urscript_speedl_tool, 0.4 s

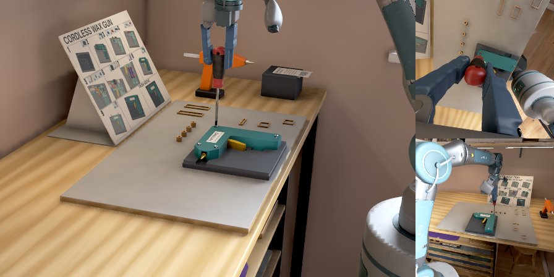R 62 407 1648, 1 100 4, 96 0 -28, 31. Base. Camera 628, 2 35 94, 100 -5 0

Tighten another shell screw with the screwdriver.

speedl(in_tool([-0.030, -0.016, 0.000, -0.06, 0.01, 2.15]), a=5)
rq_move(255)
set_base([0.000, 0.000, 0.000])
